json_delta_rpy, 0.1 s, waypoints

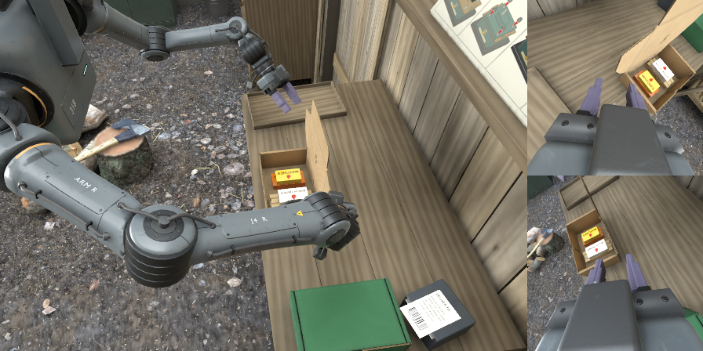R 633 -202 212, 15 76 -63, 96 -27 -9, 40. L 604 219 184, 51 -57 -65, -71 -71 6, 45. Base. Camera 444 -751 989, 4 65 -76, 99 -11 -5

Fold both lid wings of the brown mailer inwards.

{"right": {"position": {"x": 7.2, "y": -3.9, "z": -7.9}, "rotation": {"roll": 2.8, "pitch": -3.8, "yaw": 4.0}}, "left": {"position": {"x": 16.5, "y": -5.2, "z": 12.5}, "rotation": {"roll": -1.2, "pitch": -2.0, "yaw": -9.6}, "grip": 0.45}}
